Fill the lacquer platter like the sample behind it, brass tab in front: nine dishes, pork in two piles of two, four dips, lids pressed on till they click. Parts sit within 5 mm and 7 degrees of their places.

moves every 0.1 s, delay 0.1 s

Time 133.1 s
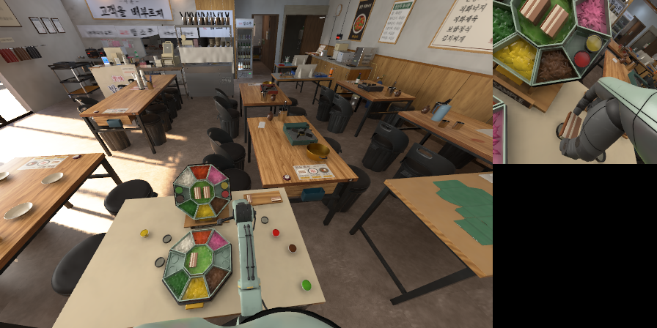C540 R482699363500600501490499599033t520520648i520591649m508553581r486550572e503674256 E538540

R463503454
R462503455
R462502456
R461503457
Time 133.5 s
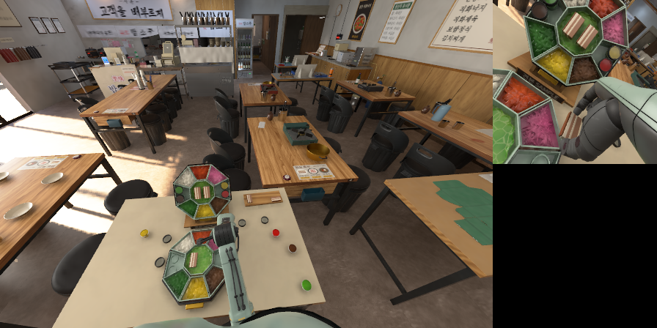C540 R467700346500600501490499599033t520520648i520591649m508553581r486550572e504675241 E538540

R461503458
R465503463
R470503469
R479503479
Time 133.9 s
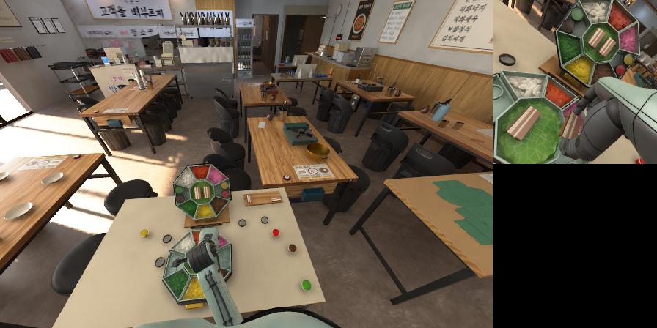C540 R452701329501600501490499599033t520520648i520591649m508553581r486550572e508675235 E538540

R487501487
R492501493
R496501497
hold
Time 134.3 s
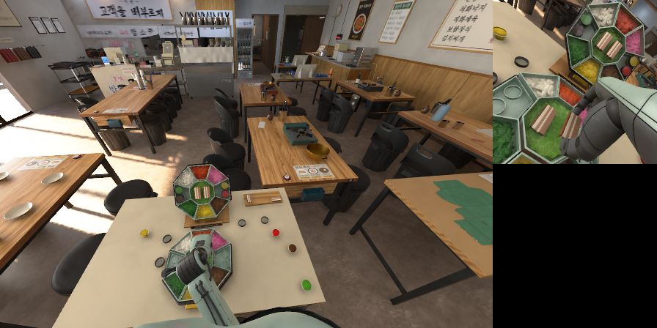C540 R448701325500600500489500599033t520520648i520591649m508553581r486550572e509675235 E538540

hold
hold
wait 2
R499505500
R498510501499499500500
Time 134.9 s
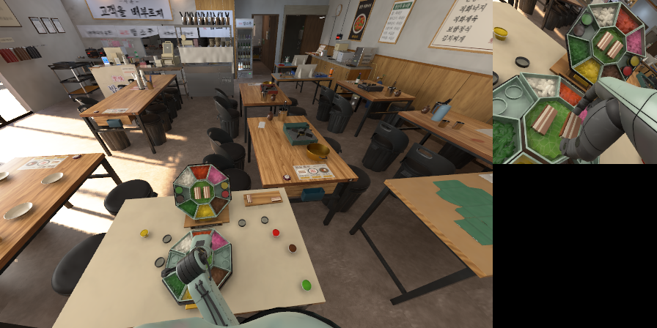C540 R448702326500600500489500599033t520520648i520591649m508553581r486550572e509675235 E538540

R499515501
R500516501
R500515500
R500511499
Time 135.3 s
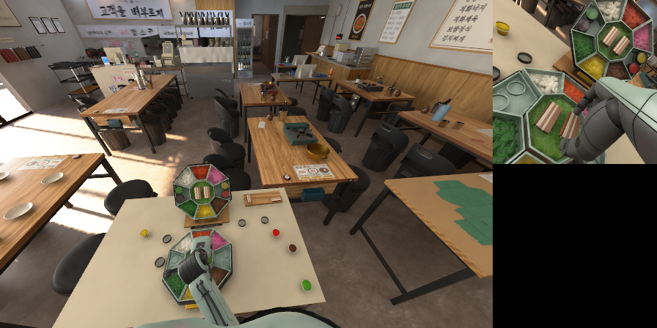C540 R448708326500600499488501599033t520520648i520591649m508553581r486550572e509675234 E538540

R500508499
R500505500i500497500
Rt500501500i500499500
Rt500499500i500501500
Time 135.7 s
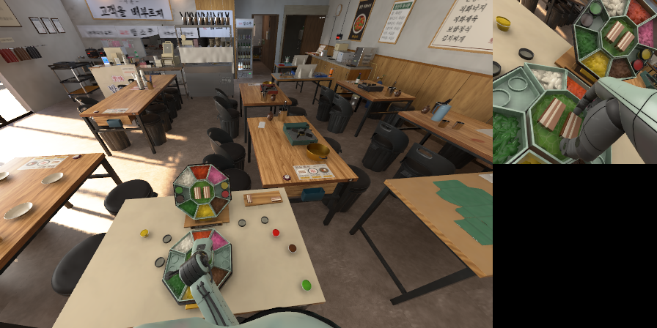C540 R448711326500600499488501599033t520520648i520591649m508553581r486550572e510675233 E538540

hold
Rt500499500i500502500
Rt500499500
Rt500497500i500504500
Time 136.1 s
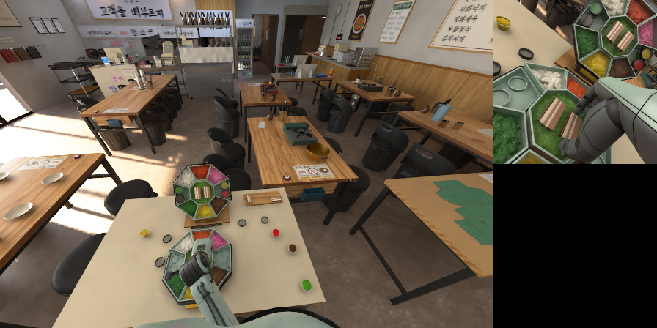C540 R448711326500600499488501599036t520518648i520592649m508553581r486550572e510675233 E538540

Rt500494500i500508500m500500503r500499502
Ri500509500m500500506r500499505
Ri500509500m500500507r500499506
Ri500506501m500500505r500500505
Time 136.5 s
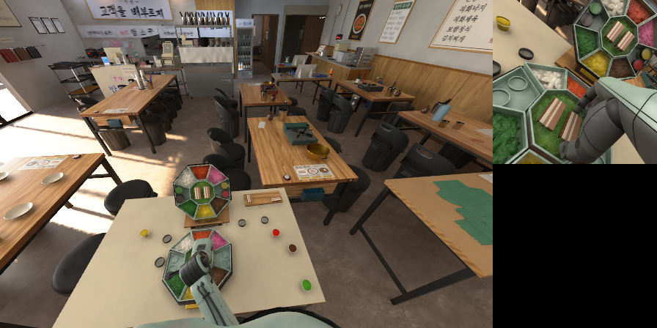C540 R448711326500600499488501599045t520513648i520600649m508552585r486549575e510675233 E538540

Rm500500503r500500503
Rt499500500i499501501m500500502
R500501500i499499500r500500501
hold
Ri500498500
Ri500497500
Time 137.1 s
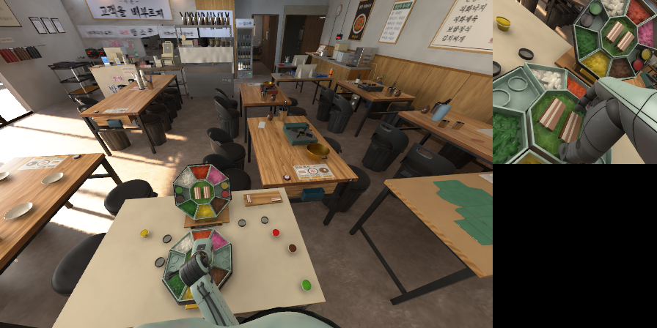C540 R448711326500600500488500599047t519512648i519604650m508552589r486549579e510675233 E538540

R501500500
R501496500i500496500
R500491500
R499484500
R501481501t500502500i500499500
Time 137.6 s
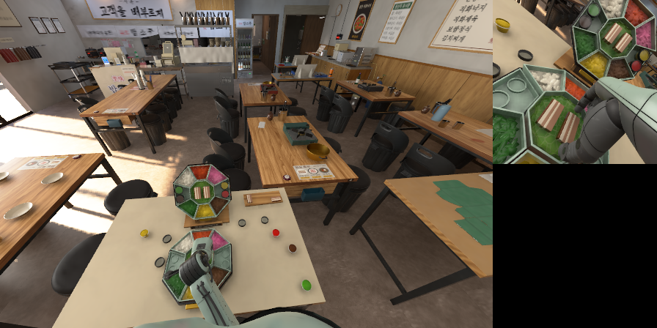C540 R448707326500600499489501599045t519512648i519600650m508552589r486549579e509675234 E538540

R508485508t500506500i500496500
R517491517t500509500i500492500
R526494526t500505500i500490500
R533495533t500504500i500495500
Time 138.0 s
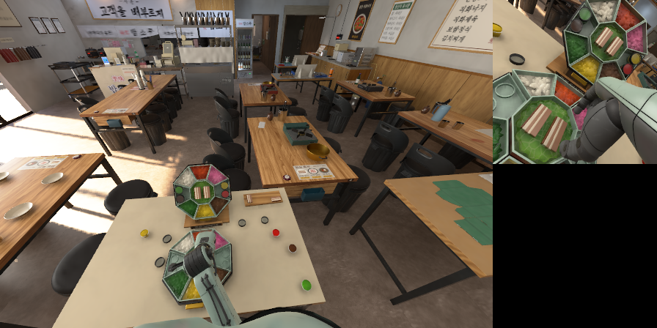C540 R457702334500600499488501599034t519519649i519591650m508552589r486549579e507675236 E538540

R539495537501499500500t500503500i500496500
R542494540
R543495541t500499500
R543496542501500499500t501504500i501494499m500500498r500500498
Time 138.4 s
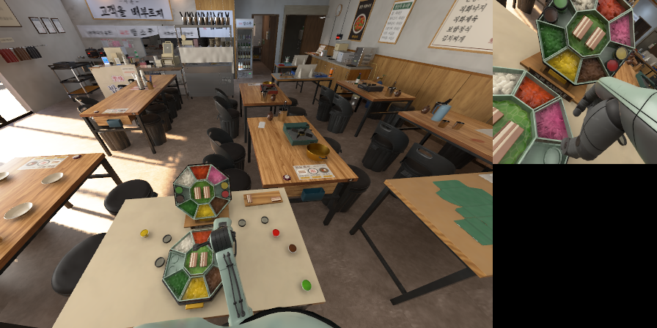C540 R473700350499600499487501599031t519522649i519589650m508552589r486549579e504675244 E538540

R542497541t501500500i500499500m500500501r500500501
R542497541500499499500t500501500i500498500m500500501r500500501
R543498541t500501500i500502500
R543499542t500501500i500501500
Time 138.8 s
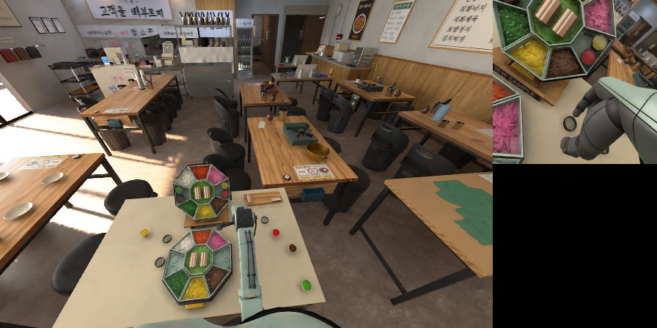C540 R492699368500600499486501599029t520523649i520588650m508552590r486549580e505673260 E538540

R543499541
R543499541501500499500
R542500541501499499500
R542501541
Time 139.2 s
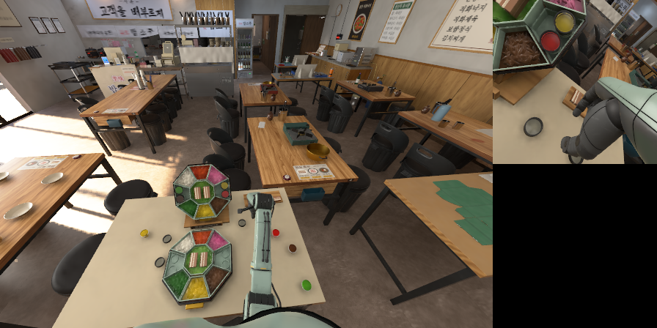C540 R510699386500600499485501599028t520523649i520589650m508552590r486549580e510668277 E538540

R542502542
R542502541501500500500
R541503540
R539503538
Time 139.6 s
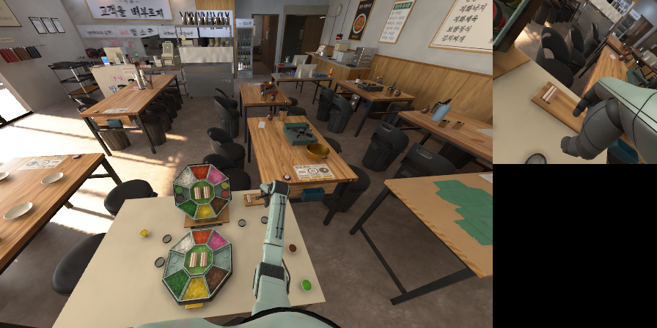C540 R529700404499600498484502599028t520523649i520589650m508552590r486549580e519658294 E538540

R534503534502499499500
R529503530
R522503522
R514502514
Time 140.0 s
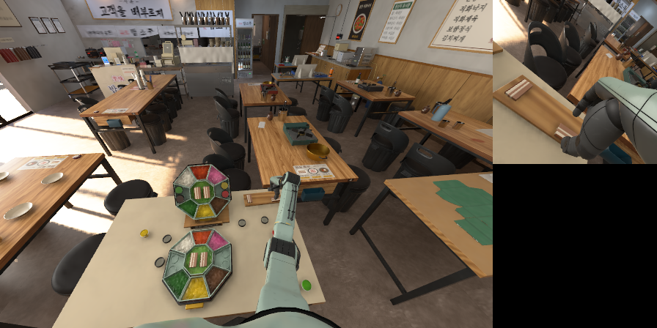C540 R544702417500600499483501599028t520523649i520589650m508552590r486549580e527646306 E538540

R506501507
hold
R498500500500500500500
hold
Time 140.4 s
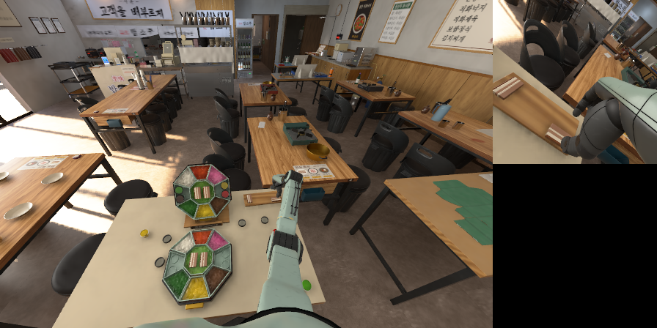C540 R544702419500600499483501599028t520523649i520589650m508552590r486549580e528644308 E538540

hold
hold
hold
R502505499
R503511498
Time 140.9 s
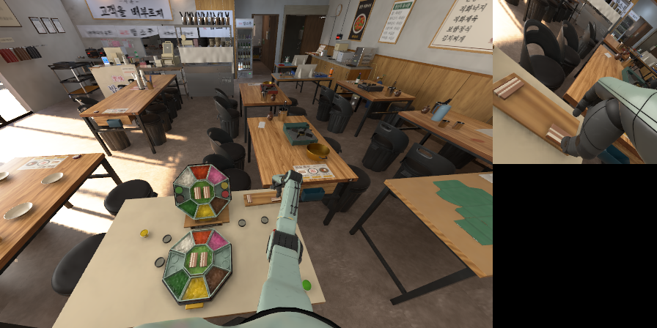C540 R545703419500600499483501599028t520523649i520589650m508552590r486549580e528644308 E538540

R504518498501501500500
R504522498
R502522499
R500520500t500501500i500498500
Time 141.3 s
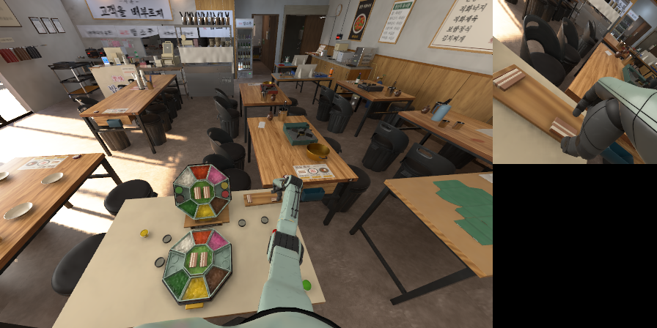C540 R546712418500600500484500599028t520523649i520589650m508552590r486549580e529645308 E538540

R500517500t500505500i500495500
R500513500t500508500i501492500
R500508500t500511500i501489500
R500505500t500501500i500498500
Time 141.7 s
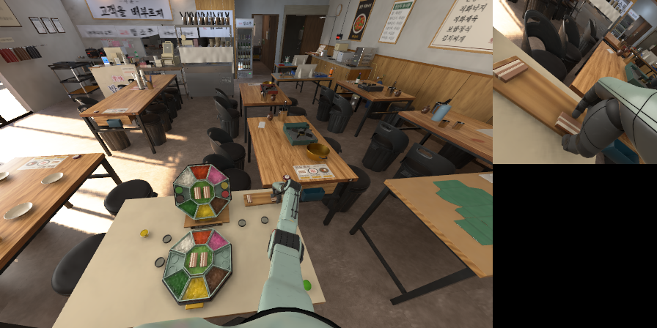C540 R546717418500600500484500599017t520531649i521581650m508552590r486549580e529643309 E538540

Rt500504499i500495499m500500497r500500498
R500502499m500499496r500500496
Rt500505499i500495499
Rm500500496r500500496
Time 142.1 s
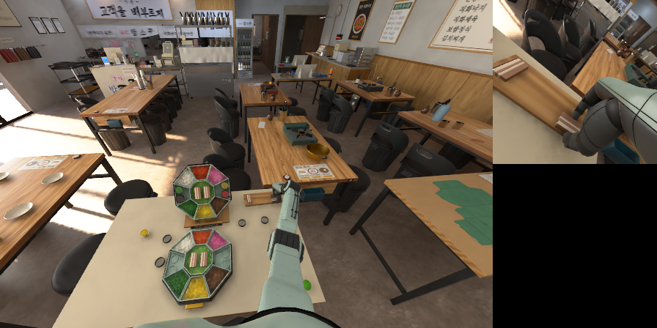C540 R546718418500600501484499599015t520532648i520579650m508552586r486549577e529643309 E538540

Rm500500496r500500497
Rm500500496r500500497
Rm500500497r500501497
hold
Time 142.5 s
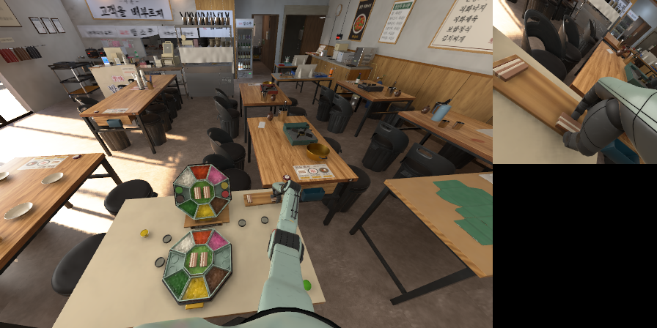C540 R546718418500600501484499599014t520533648i520579650m508552582r486549573e529643309 E538540

Rm500501498r500501498
R500501499
R500497499
R500492500i501495499
R500484500
